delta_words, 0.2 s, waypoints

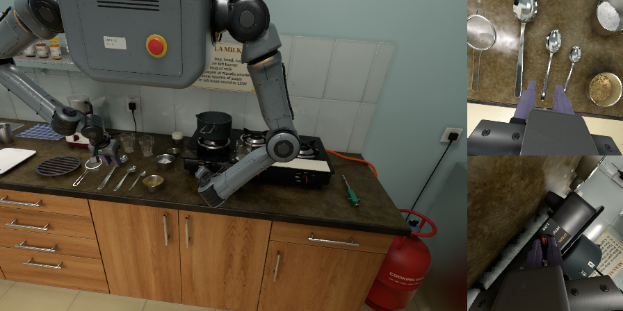R -80 624 1002, -15 31 94, -77 -63 9, 11. L -454 576 963, 6 91 42, 99 0 -13, 30. Base. Camera 693, 3 47 88, 100 -6 0

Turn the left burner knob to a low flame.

R left 2 down 3 away 2 tipnear 1 ccw 1 tipright 11 close 3 L left 1 away 1 B500500500
